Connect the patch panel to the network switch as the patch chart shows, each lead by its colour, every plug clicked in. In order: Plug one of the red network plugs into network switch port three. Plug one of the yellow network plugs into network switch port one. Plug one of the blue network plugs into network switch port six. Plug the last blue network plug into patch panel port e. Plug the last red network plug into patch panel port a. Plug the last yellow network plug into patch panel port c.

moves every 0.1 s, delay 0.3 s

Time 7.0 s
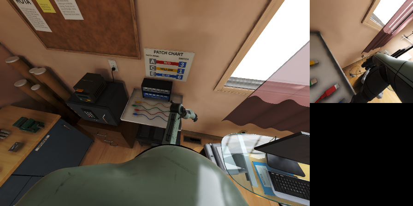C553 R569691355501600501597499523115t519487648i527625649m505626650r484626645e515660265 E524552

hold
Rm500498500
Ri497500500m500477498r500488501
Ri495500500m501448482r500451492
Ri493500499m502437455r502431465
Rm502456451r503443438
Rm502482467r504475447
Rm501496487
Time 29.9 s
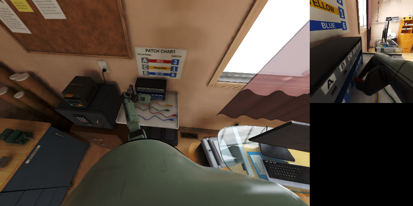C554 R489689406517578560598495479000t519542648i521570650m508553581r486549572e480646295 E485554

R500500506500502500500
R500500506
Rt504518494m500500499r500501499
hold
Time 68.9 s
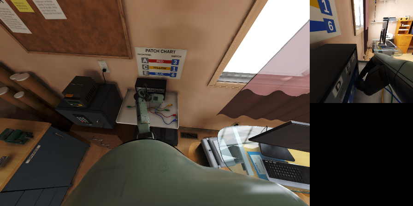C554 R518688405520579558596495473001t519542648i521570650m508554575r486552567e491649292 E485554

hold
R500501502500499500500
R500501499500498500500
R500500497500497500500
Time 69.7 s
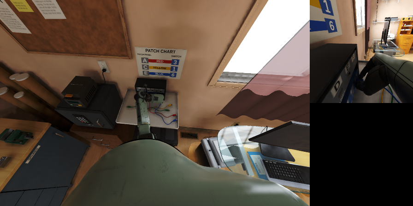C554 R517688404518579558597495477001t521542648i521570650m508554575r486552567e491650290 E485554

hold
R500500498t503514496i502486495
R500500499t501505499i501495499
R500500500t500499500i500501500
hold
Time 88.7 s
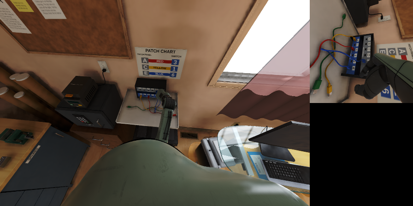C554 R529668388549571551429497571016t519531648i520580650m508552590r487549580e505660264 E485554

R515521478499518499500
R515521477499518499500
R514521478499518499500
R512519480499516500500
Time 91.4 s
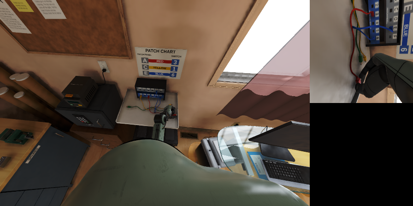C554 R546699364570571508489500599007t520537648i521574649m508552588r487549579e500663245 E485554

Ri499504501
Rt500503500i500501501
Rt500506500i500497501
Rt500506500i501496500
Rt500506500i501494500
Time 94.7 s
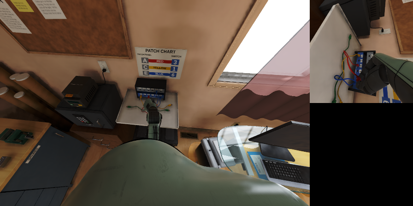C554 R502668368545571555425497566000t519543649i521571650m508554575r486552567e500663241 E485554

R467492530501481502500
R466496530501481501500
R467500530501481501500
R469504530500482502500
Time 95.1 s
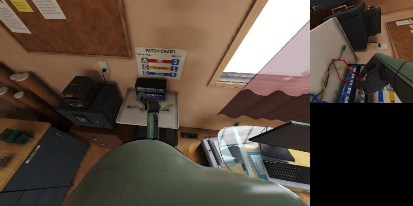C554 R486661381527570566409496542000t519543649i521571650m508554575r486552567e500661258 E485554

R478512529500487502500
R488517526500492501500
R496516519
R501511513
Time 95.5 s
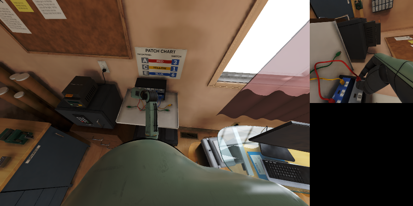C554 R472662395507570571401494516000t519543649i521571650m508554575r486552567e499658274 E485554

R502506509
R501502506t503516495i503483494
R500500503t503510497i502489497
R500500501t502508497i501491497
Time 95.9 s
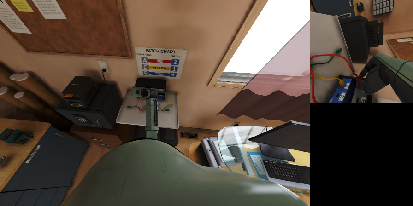C554 R470668403504570571401494511000t519543649i521571650m508554575r486552567e499655281 E485554

hold
hold
Rt502510498
hold
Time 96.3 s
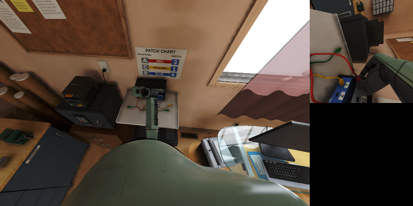C554 R470668404504570571401494511001t520542649i521571650m508554575r486552567e499655282 E485554

hold
hold
hold
R501500502502500499500
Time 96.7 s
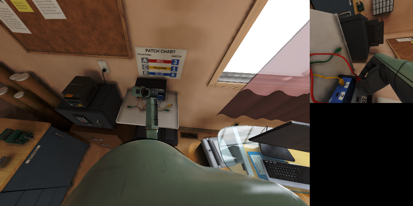C554 R470668404504570571401494511001t520542649i521571650m508554575r486552567e499655282 E485554

R501500504503501498500
R501500506
R501500507
R501500506
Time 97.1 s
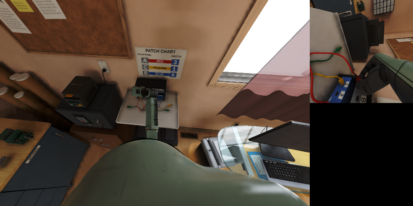C554 R470668405505569572401495511001t520542649i521571650m508554575r486552567e499655282 E485554

R501500504
Rt501510497i501490497
R500500502t501512496i502488496
Rt501514495i502486495
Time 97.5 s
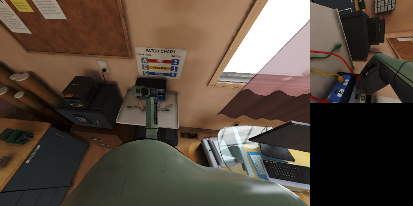C554 R471668407505568573401495512001t520542649i521571650m508554575r486552567e499654284 E485554

Rt502516495i503484495
R500500502t502519494i503482494
R501500504500499500500t502520493i503481493
R501501506
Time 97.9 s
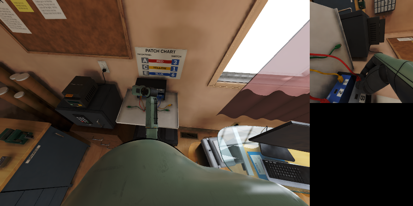C554 R471668407506568573401495512001t520542649i521571650m508554575r486552567e499654284 E485554

R501501509500499500500
R501500510500498500500
R502501511
R502502512
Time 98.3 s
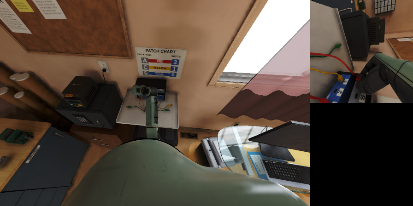C554 R471668409505569573401495511000t521543649i521571650m508554575r486552567e499653286 E485554

R501501510501500500500
hold
Rt499519493
hold
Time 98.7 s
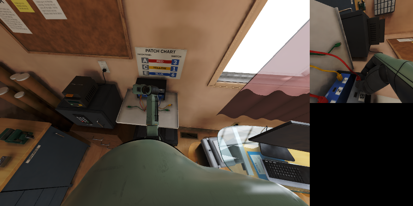C554 R471668411503569572401495509000t522543649i521571650m508554575r486552567e500652289 E485554

R500501505500501500500
R500501502500502500500
R499501500501503500500
R499500498
R500500498500501500500
R500500499t500513496i502486496
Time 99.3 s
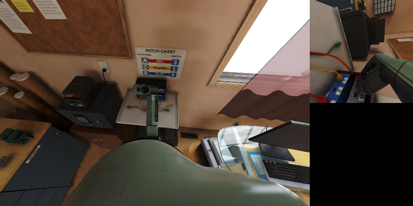C554 R471668410504569572401495510000t521543648i521571650m508554575r486552567e500652288 E485554

Rt500508498i502491498
hold
hold
Rt500510497
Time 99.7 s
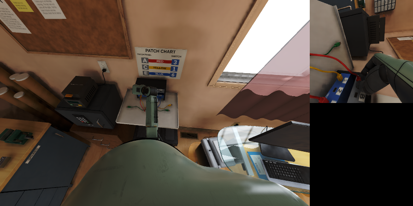C554 R471668409506568573401495512001t520543648i521571650m508554575r486552567e499653286 E485554

R500500500t500505499i500495499
R500500501t501500500i499500500
Rt500499500i500501500
hold
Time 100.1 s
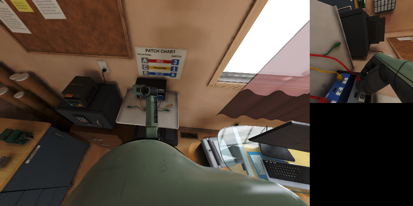C554 R471668409506568573401495512001t520542649i522571651m508554575r486552567e499653286 E485554

Rt500499500i501501500
Ri500501500
Rt500495499i499505499m500500501r500500501
Ri499504499m500500502r500498506
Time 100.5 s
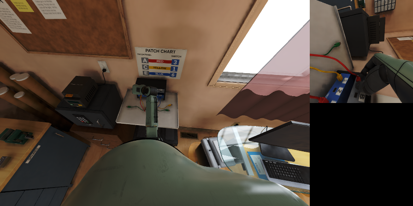C554 R471668410506568573401495512004t520540649i522573651m508554575r486552567e499653286 E485554

Rt499497500i499502500m500498509r500497508
Rm500499506r500497508
Ri500499500m500499508r500499506
Rm500500506r500500504
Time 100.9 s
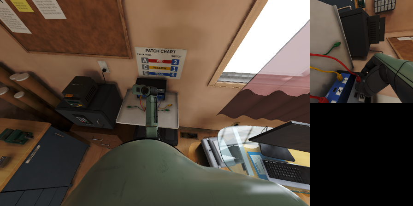C554 R471668410506568573401495512009t520537648i521577650m508554576r487551569e499653286 E485554

Rm500500506
Rr500500501
Rr500500501
R500498499
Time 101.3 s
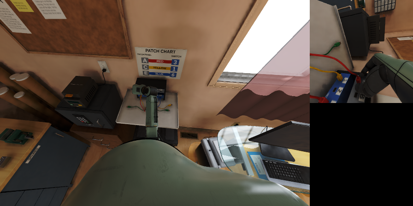C554 R471668410506568573401495512009t519536649i521576650m508552586r487548578e499653286 E485554

R499494496
R499488492
R500483488
R504483487500502500500t500497500i499503500
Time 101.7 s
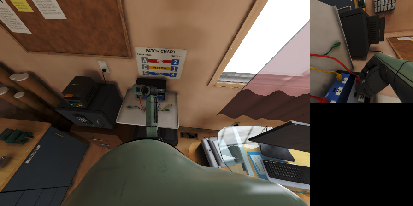C554 R471667409506568573401495512009t519536649i521576650m508552589r487548580e499653286 E485554

R511486487500505500500t500496500i499504500
R520491488499509499500
R528496488499513499500
R535498488500515500500
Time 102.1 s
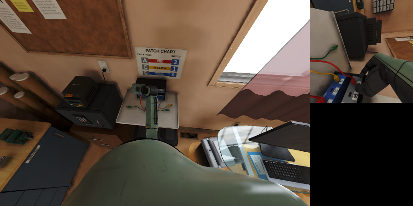C554 R472660404507568573401495514012t519534649i521578650m508552589r487548580e499654284 E485554

R540499487500516499500
R541499487499517499500
R540499487499518499500
R540501488499518499500
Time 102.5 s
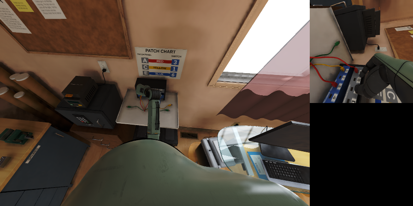C554 R486659398522569569406496534015t519532649i520580650m508552589r487548580e501657277 E485554

R540503489500518499500
R539507491500518498500
R537511492499517498500
R536516495499517499500
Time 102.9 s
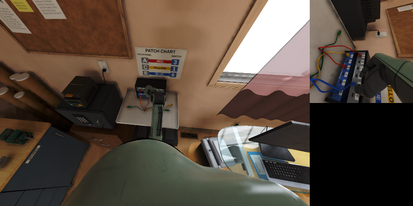C554 R505659392540569560418497558015t519532649i520580650m508552589r487548580e502659270 E485554

R533523498499518499500
R529531501499517499500
R525539505500516498500
R520540507500514498500
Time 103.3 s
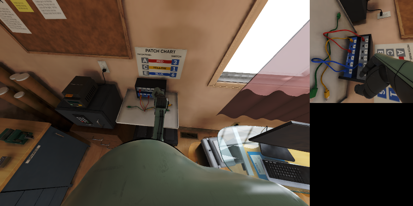C554 R523664388555570547436498577015t519532649i520580650m508552589r487548580e503660265 E485554

R515535507500511499500
R510527506500509499500
R506518504500506499500
R503511502500503500500
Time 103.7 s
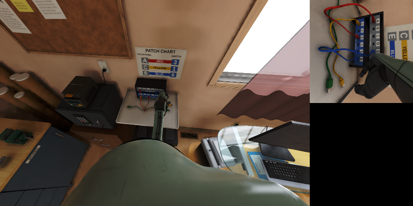C554 R534681389565569532456500590015t519532649i520580650m508552589r487548580e502660263 E485554

R502507501500502500500
R501504501
hold
R500500500
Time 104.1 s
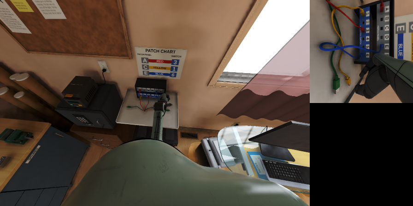C554 R537688390567569526464500593015t519532649i520580650m508552589r487548580e502660265 E485554

hold
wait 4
R501505500
R502510501
R503516501500499500500
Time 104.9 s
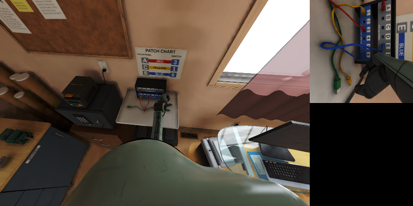C554 R537689391568569526464500593015t519532649i520580650m508552589r487548580e502660265 E485554

R503519501t500502500i500498500
R502517500t500503500
R501512500
R500508500
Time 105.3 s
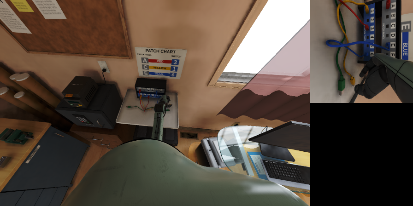C554 R538694391568569526464500593015t519532649i520580650m508552589r487548580e503660264 E485554

R500505500
hold
hold
Rt500502500i500497500
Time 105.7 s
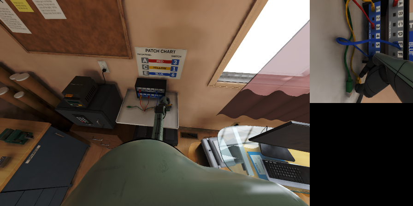C554 R539699391568569526464500593012t519535649i520578650m508552589r487548580e503660264 E485554

Rt500505500i501494500
Rt500505500i501494500
R500502499t500505500i501492500
Rt500505500i501492499
Rt500505500i501491499
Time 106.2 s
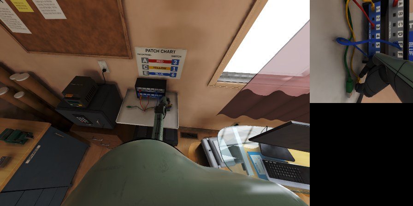C554 R539699391568569527463500593009t519537649i520577651m508552589r487548580e503660264 E485554

Rt500501499i501494498
Rt501508497i502488496m500500498r500500498
Rt501515495i503481494m500499496r500500496
Rt502520493i504478492
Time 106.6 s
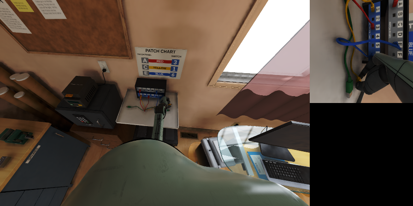C554 R538699392568569527463499593002t519541649i521572652m508552589r487548580e503660264 E485554

Rm500500496r500500496
Rt503520493m500500496r500500497
Rm500500496r500500497
Rt503519494m500500496r500501497
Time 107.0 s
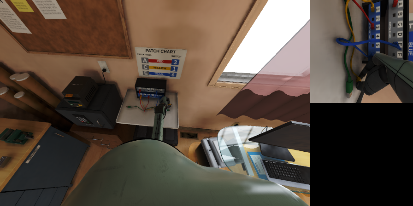C554 R538699392568569527463499593000t519542648i521570651m508552586r487548576e503660264 E485554

hold
R500502499m500500496r500501497
R500497499
R500491498m500501497r500501497
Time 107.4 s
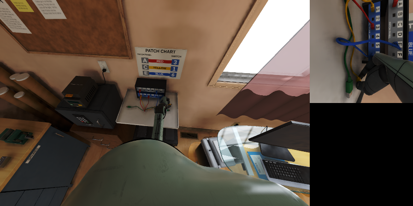C554 R538699392568569527463499593000t519542648i522570651m508552581r487549572e503660264 E485554

R499481496500499500500t503516495i503482494
R497474491500498500500t502510497i501487496m500502499r500501498
R494477479500495500500i501488496m500501499r500501499
R491484467500492500500t502512496i501486495
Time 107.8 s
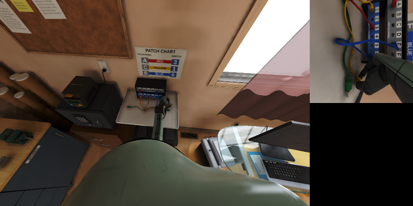C554 R538697391568569527463500593000t519542649i522570651m508552577r486550569e502660264 E485554

R488488458500490501500t502515496i502484495
R485489453500488501500t503517495i503483494
R480489452501487501500t503519494i503481493
R475488455501486501500t503520493i504479492
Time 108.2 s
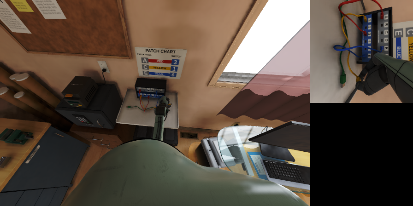C554 R535687382565569532456500590001t520541649i521570651m508554576r486551567e502662255 E485554

R468486464500485501500
R461484475500484501500
R456484487500484501500
R454485498500485501500
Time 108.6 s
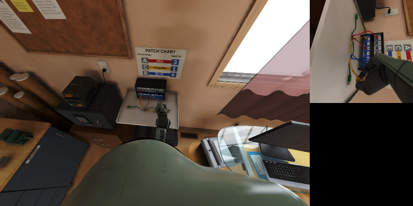C554 R526682362556569546439497579001t520542649i521570651m508554575r486551567e498662233 E485554

R455484510500485501500
R458483520501484502500
R466483531501483502500
R476485540500483502500
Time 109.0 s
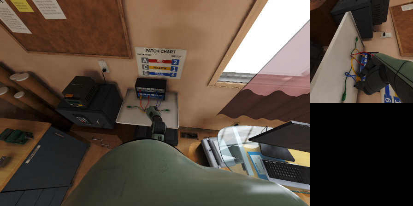C554 R506675356543569558422496562001t520542649i523570651m508554575r486551567e498661226 E485554

R487486547500484502500
R494487551501484502500
R497488549501484502500
R498491544501484501500
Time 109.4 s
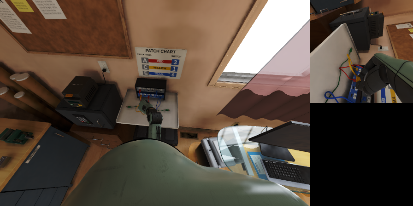C554 R491667369527569567409495542001t520542649i523570651m508554575r486551567e500663244 E485554

R500502536501488501500
R501512528500493501500
R502514519t504519493
R501510513
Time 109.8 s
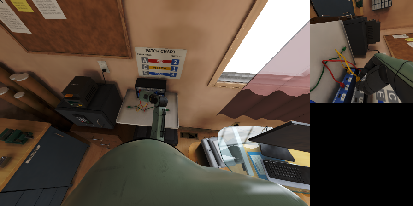C554 R488663391509568573402493519001t520542649i523570651m508554575r486551567e503659270 E485554

R500505508
R500501504t504517495i502482494
R501500502t503515496i501484495
Rt503510498i500490497
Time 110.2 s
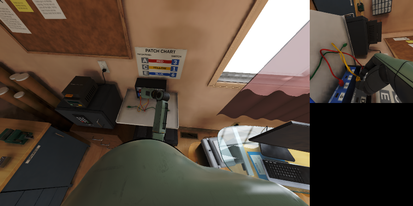C554 R489668400504568573401492512001t520542648i523570651m508554575r486551567e505656278 E485554

hold
Rt502510497
hold
hold
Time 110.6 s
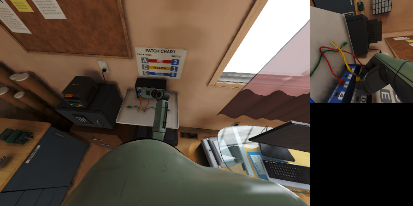C554 R489668402504568573401492512001t521541649i521570651m508554575r486551567e505656279 E485554

hold
hold
hold
R499500501500499498500
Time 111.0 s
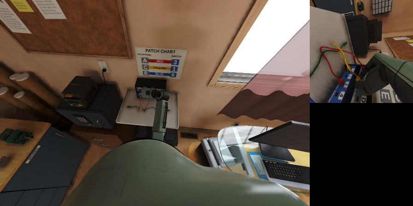C554 R489668402504568573401492512002t522541649i521570651m508554575r486551567e505656279 E485554

R499500502500498497500
R499499504499497495500
R500499505499497494500
R501499506500498496500t501511496i502489496
R500500507499499498500t500510497
R500500506i501490497
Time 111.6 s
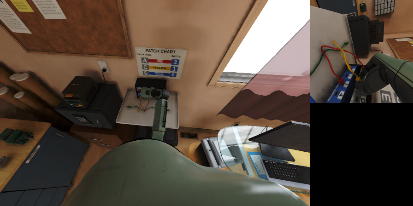C554 R489668403505568573401497510002t522541649i521570651m508554575r486551567e505655282 E485554

R501500505i501490497
Rt501513496i502488496
Rt500514496i502486496
Rt501516495i503484495
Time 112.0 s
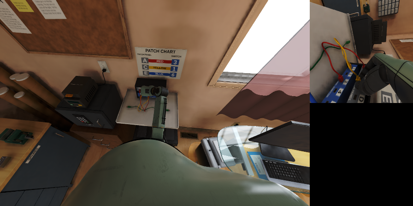C554 R489668405506569572400501508002t521541649i521570651m508554575r486551567e505653285 E485554

R500500502t501518494i503482494
Rt501520493i503479492
R500501503501498500500
R501501505501497500500
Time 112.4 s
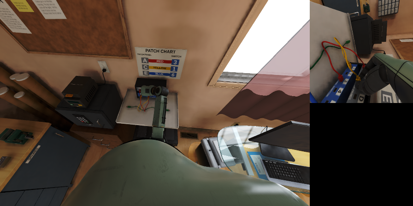C554 R489668406506569572400501508001t521542649i521570651m508554575r486551567e505653286 E485554

R502501508500497500500
R502501510
R502501512500499500500
R501502512
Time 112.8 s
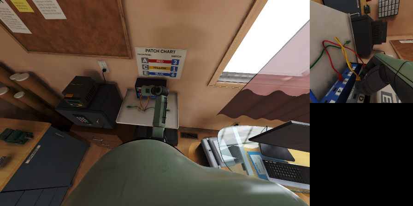C554 R489668407505568573400501505001t522542649i521570651m508554575r486551567e506653287 E485554

R501502510
Rt498519493
R501502508501500500500
hold
